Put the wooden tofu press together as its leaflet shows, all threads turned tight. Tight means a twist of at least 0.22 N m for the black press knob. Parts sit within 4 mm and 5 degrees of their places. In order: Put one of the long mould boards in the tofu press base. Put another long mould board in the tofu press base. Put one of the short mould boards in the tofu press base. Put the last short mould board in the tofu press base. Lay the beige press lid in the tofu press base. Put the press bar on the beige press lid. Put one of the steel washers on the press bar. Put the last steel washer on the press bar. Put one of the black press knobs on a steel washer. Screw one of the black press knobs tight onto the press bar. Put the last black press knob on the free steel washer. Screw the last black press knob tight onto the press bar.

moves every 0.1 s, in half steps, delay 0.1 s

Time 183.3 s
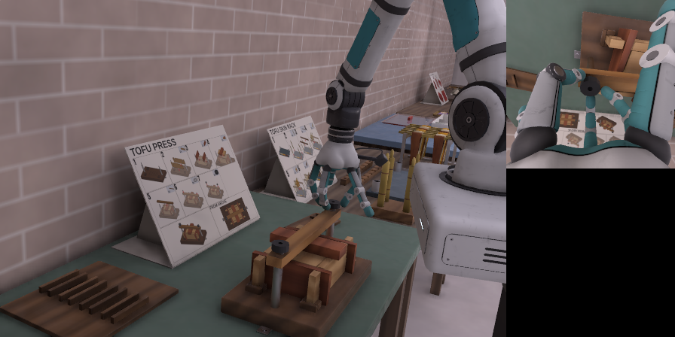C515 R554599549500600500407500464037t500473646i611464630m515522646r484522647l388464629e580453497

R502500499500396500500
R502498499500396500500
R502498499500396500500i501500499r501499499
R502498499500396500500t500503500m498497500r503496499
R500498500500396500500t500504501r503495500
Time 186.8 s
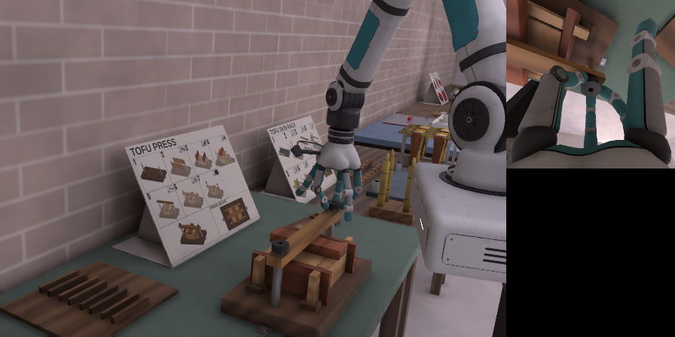C515 R554600549500600500594500533028t500478646i595470643m513518645r487519646l411471644e580453497

R500498500500604500500
R500498500500604500500m493494496r505490495l500500501
R502496499500604500500t500506497i503499498m496496498r503494497
R502498499500604500500t500501500i501500500m499499500r501499500l501500500
R502498499500592500500t500499500m501500500r500501500l501500500
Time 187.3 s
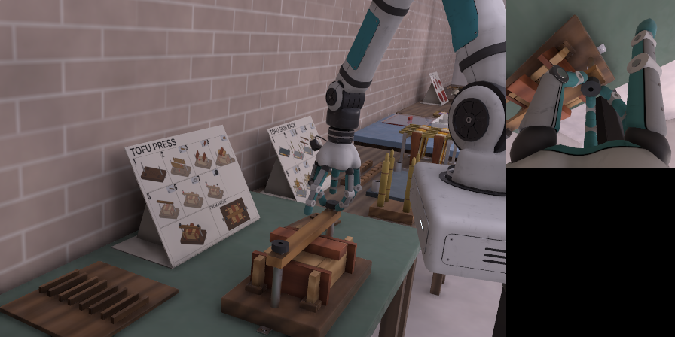C515 R554600549500600500585500448029t500478646i594470644m513518646r487519646l410471645e580453498

R502498499500554500500m501501500
R502498499500504500500t500499499r499501499
R499498498500448500500i499500500m501502500r499501500
R499498498500410500500t500498500i503499498r498501500l495499498
R502500499500398500500i503499498
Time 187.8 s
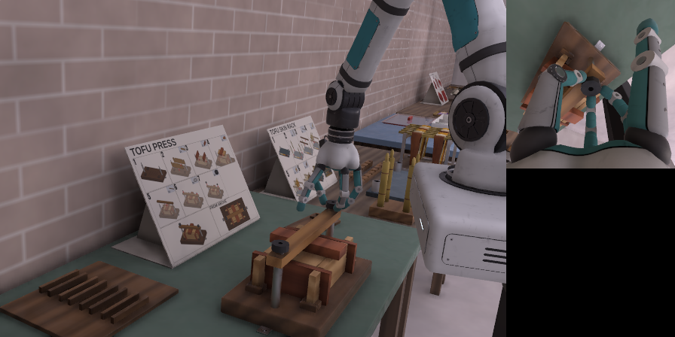C515 R554600549500600500582500442033t500476646i594470644m515520646r486520646l411471645e580453497

R502500499501396502500i501500500l496499498
R502498499501394502500i501499500l497499498
R502498499500394500500i509497494m500501500l489496493
R502498499500396500500t500499500i508497494l485495491
R502498499500396500500i512496490m501501500r499501500l486496491
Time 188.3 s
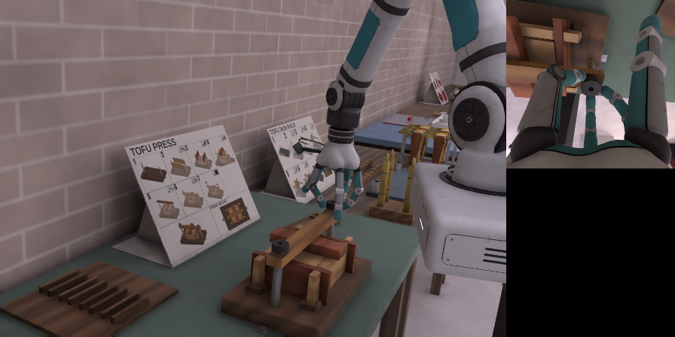C515 R554600549500600500589500546035t500474646i601467639m515521646r485521646l398467638e580453497

R502498499500396500500l491497493
R502500499500396500500t500499501m501501501l495498496
R500500500500396500500i504498496l496499497
R500498500500396500500i504499497
R502498499500394500500l499500499
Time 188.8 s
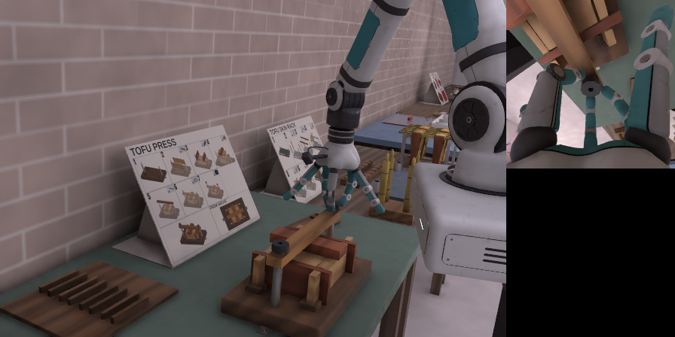C515 R554600549500600500511500599038t500473647i605466636m516522647r484522646l388464630e580453497

R502498499500394500500i505499496l499499499
R502500499500396500500i504499496
R500500500500396500500i504498496
R500498500500396500500l499500499
R502498499500396500500i503499498
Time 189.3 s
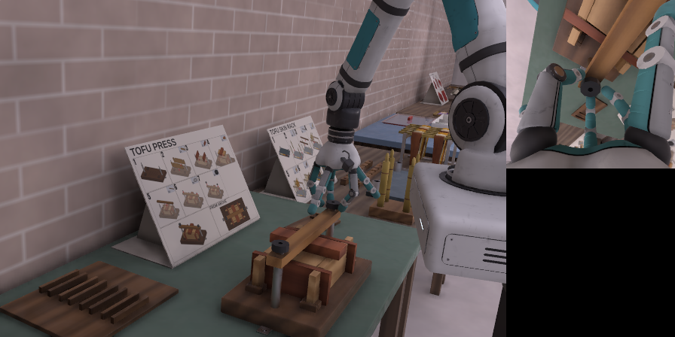C515 R554600549500600500423500563038t500473647i609464633m516522647r484522646l388463629e580453498

R502498499500396500500i504499496
R502498499500396500500i503499497
R500498500501394502500
R499500498501394502500
R502500499500396500500
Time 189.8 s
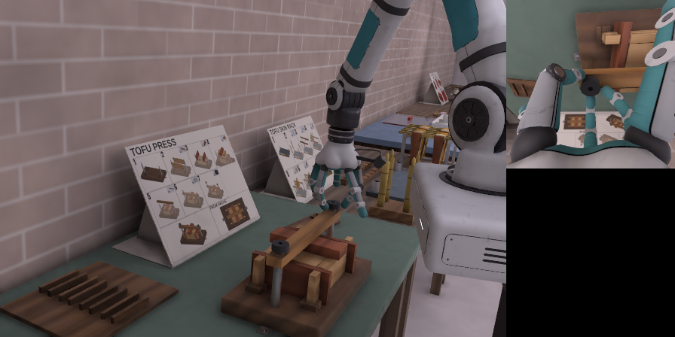C515 R554600549499600500405499470038t500473647i613463629m516522647r484522646l388464629e580453497

R502498499502396499500
R502498499502396499500
R500498497500396500500
R502500499500396500500t500502500m499498500
R502500499500396500500t500506500m497496500r502497501
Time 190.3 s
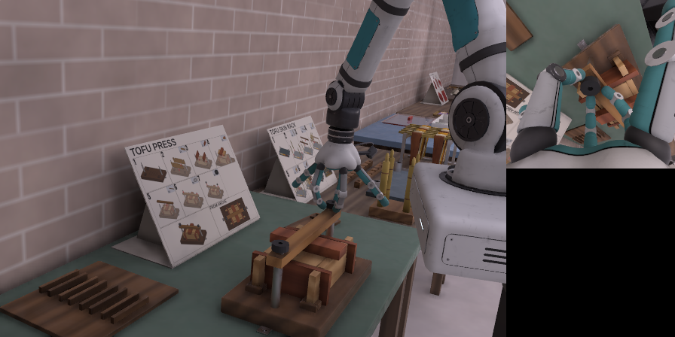C515 R554600549500600500473500404038t500473647i613463629m516522647r484522646l388464629e580453497

R502498499500398500500m497495500
R502498499500430500500t500505499m497496499r503496500
Rt500502499m499499499r501499499
R500498497500496500500t500507497i498501502m497496498r503497498l502500501
Rt500512494i494502505m496492496r505494496l505502505
